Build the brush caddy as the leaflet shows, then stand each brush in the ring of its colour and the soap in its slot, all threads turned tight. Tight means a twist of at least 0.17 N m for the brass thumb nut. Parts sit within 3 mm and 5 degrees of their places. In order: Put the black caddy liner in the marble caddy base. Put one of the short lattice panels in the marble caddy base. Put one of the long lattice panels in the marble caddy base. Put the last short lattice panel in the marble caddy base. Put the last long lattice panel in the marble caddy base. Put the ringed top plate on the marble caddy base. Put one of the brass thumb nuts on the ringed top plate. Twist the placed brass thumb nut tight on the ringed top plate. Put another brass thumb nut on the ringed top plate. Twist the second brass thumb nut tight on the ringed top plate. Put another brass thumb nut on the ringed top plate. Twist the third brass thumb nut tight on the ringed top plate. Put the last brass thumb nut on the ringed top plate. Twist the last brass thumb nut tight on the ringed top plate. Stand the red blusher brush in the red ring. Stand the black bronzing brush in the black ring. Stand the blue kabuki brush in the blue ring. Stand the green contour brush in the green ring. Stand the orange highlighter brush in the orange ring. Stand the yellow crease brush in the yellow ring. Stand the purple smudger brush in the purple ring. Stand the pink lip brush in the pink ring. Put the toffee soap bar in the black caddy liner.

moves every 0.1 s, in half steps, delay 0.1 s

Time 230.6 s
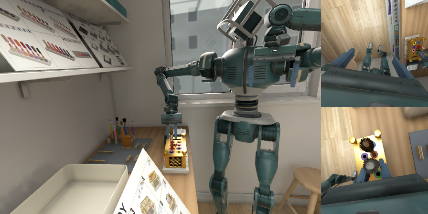C514 R509595456492587451401499513033e502514548 L595524393500600501416500555110e666484377

R500490500
R500472500
R500448500
R500424500
R498406500
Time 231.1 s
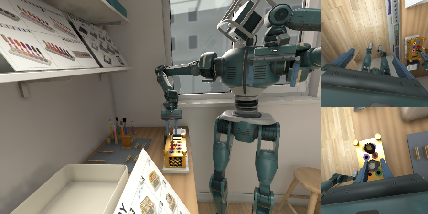C514 R509582456492587451401498513033e504511551 L595524393500600501416500555110e666484377

R498394500
R488396508500506500500
R468408524500518500500
R446432538500530500500
R430464544500536500500
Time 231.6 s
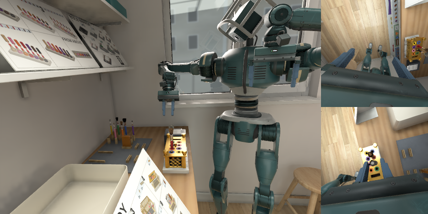C514 R501559462484587453404498529033e510504561 L595524394500600501416500555110e666484377

R422492544500538500500
R418506542500538500500
R418512540500538500500e512498514
R416514540500538500500e508502510
R416514540500538500500e504500504
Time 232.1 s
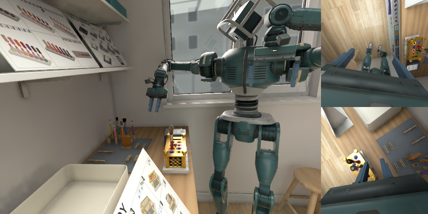C514 R481560472471587460418498557033e514502566 L595524393500600501416500555110e666484377

R416514538500538500500
R418512538500538500503
R418510540500538502500
R420512544500540502500
R424512546500538500500
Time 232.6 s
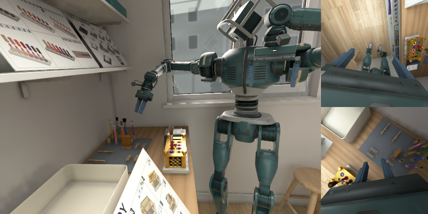C514 R460564484458586472443499582036e513502565 L595524393500600501416500555110e666485377

R426512550500538500500
R430512554500538500500
R436512558502538500500
R440512564502540500500
R444512570500538502500e500506502
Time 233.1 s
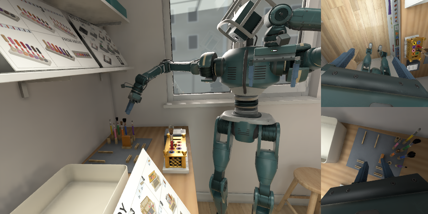C514 R442567499451587489475498597036e512502563 L595524393500600501416500555110e666485377

R452512576500538502500e504506506
R458512584500538500500
R469514592500538500500
R476526590500536500500
R484546582502530500500
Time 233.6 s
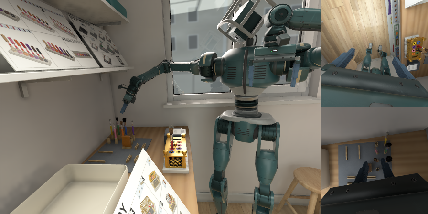C514 R432571522450586506510499600036e513502565 L595524393500600501416500555110e666484377

R490558562502520500500
R496552532500510500500
R500534508
R502516500
hold
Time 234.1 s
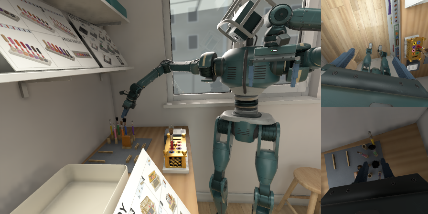C514 R431582530450586511519499598036e512503564 L595524393500600501416500555110e666484377

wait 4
R498498500
hold
hold
hold
R500520500
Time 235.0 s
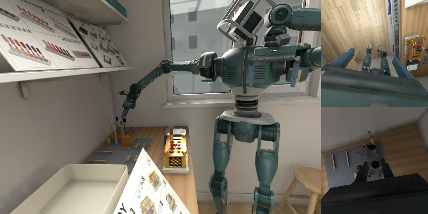C514 R431581530450586511519499598036e512503564 L595524393500600501416500555110e666484377

R502538500
R502552500
R500556500
R500556500
R500554500
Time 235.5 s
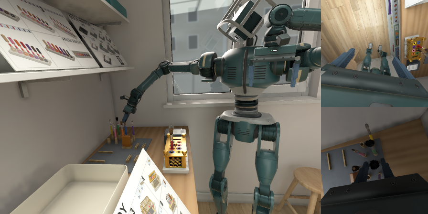C514 R431594530450586511519499598036e509506559 L595524393500600501416500555110e666484377

R500544500
R500532500
R502516500
hold
R500500500
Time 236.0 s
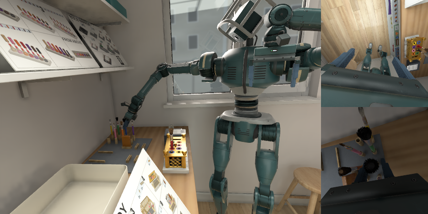C514 R431601530450586510519499598036e507508556 L595524393500600501416500555110e666484377

R500500498500500500464
R500500498
hold
hold
hold
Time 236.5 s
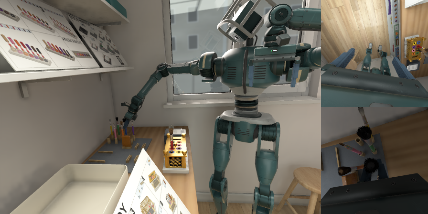C514 R431601530450586510519499598015e507508556 L595524393500600501416500555110e666484377

hold
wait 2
R500482500
R500462500
R500438502
R500420500
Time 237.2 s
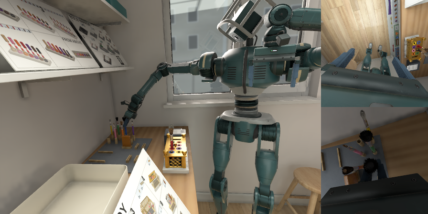C514 R431596530450586511519499598015e509505559 L595524393500600501416500555110e666484377

R502402492500504500500e526484534
R508398482500508500500
R518408460500516500500
R528426438500524500500
R534452418500532500500
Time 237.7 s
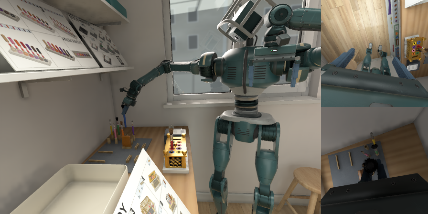C514 R435570522451586516530499595015e512503563 L595524394500600501416500555110e666484377

R540476414502536500500
R548492410502538500500
R552498410500540500500
R554498412500540500500
R556498416500538500500
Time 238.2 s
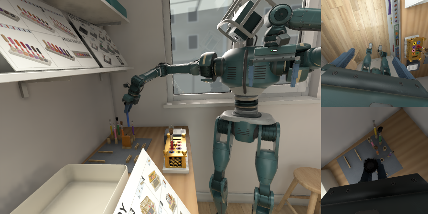C514 R445567501458586530558500581015e501511547 L595524393500600500416500555110e666484377

R560500420500538500500
R562500420500538500500
R566498422500538500500
R568498424500538500500e486518416
R572500424500538500500e490508416
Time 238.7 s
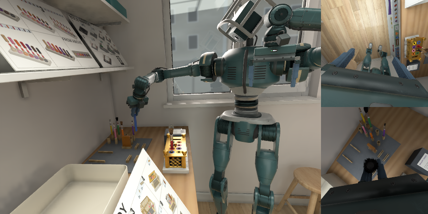C514 R462567479471586542583501556015e495517525 L595524393500600500416500555110e666484377

R574500426500538498500e494496418
R576498428500538500500e496478416
R578498430498538500500e500470422
R582498432498540500500e506480424
R584498434500540500500e510480426
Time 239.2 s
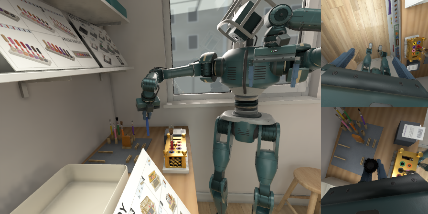C514 R484567457489586549598501521015e495513503 L595524393500600500416500555110e666484377

R586502436500538500500e512472428
R584504438500536500500e516470432
R578524446498534500500e518476438 Le500494500
R566548458498528500500e518484446 Le498494500
R540554476500518500500e514500464
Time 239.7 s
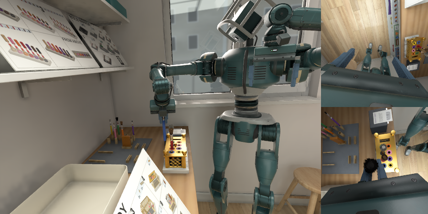C514 R503571443503586550600501492015e499507486 L595524393500600501416500555110e666484377

R518542488500508500500
R504524496
R500508498498500500500
hold
R500500502
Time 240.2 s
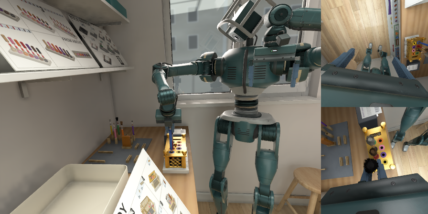C514 R507578440506586550599500487015e500509483 L595524393500600501416500555110e666484377

R500502502
R502512502
R502524502
R502532500
R500534500
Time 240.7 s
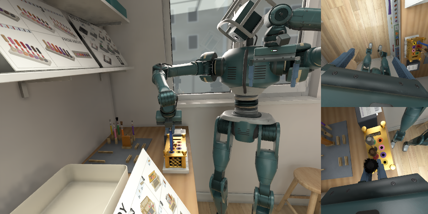C514 R507582440506586550599500487015e500511483 L595524393500600501416500555110e666484377

R500544500
R500552500
R500552500
R500546500
R498536500
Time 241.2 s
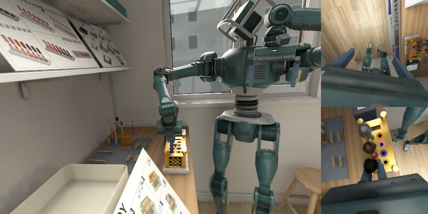C514 R507594440506586550599500487015e502517480 L595524393500600501416500555110e666484377

R500526500
R500514500
hold
hold
hold
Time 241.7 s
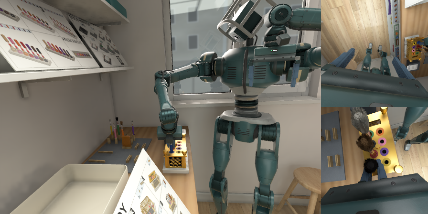C514 R507598441506586550599500487015e502519480 L595524394500600501416500555110e666484377

R500502500500500500518
hold
hold
hold
R500498500
hold
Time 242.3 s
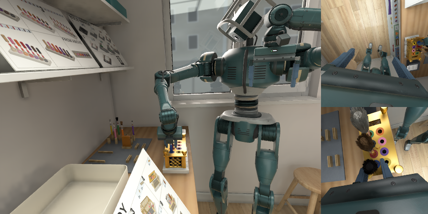C514 R507599441506586550599500487033e502519480 L595524393500600501416500555110e666484377

R500488500
R500472500
R500446500
R500422500
R498402502500498500500
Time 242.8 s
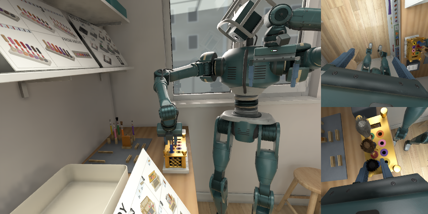C514 R507588440506586550599500487033e501514482 L595524393500600501416500555110e666484377

R496392504
R482398518502494500500e490438526
R460414540502488500500e488432542
R438442562500482500500e486436558
R426474576500478500500e484462572
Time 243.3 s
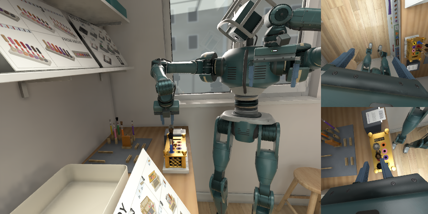C514 R502565446503587550600501494033e497498492 L595524393500600501416500555110e666484377

R420498582502476500500
R418506584502476500500
R418506582502474500500
R418506582500474500500
R420506582500474500500
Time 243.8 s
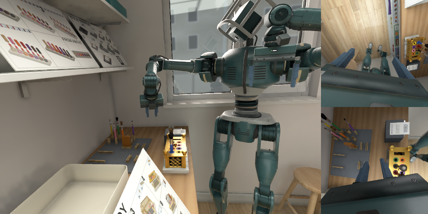C514 R481565468492586550599500516033e494498514 L595524393500600501416500555110e666484377

R418506582500474500500
R420506578500476500500
R420506580502476500500
R420506582502474500500
R418506582500474500500
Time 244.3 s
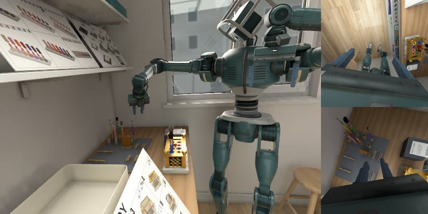C514 R460566490481586547593500538033e497502534 L595524393500600501416500555110e666484377

R418506580500474502503
R420506578500474502500
R422506578500474500500
R420506580500474500500
R420506580500474500500
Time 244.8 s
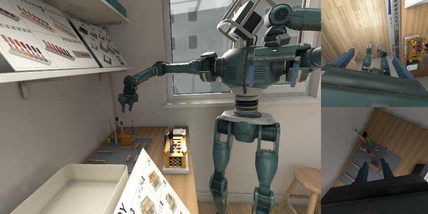C514 R439568512471587541581499558036e501507547 L595524393500600501416500555110e666484377

R420508578500474500500
R426520572502476502500
R438544560500480502500
R456556542500486500500
R478554520500492500500
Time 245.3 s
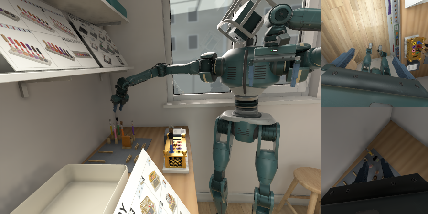C514 R421575532464587534568499574036e502508549 L595524393500600501416500555110e666484377

R492538504
hold
R500504496
hold
hold
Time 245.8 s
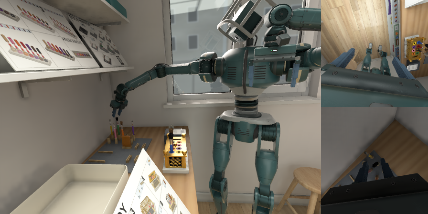C514 R419581533463587534566499575036e501509547 L595524393500600501416500555110e666484377

hold
R502518500
R502538500
R502552500
R500556500
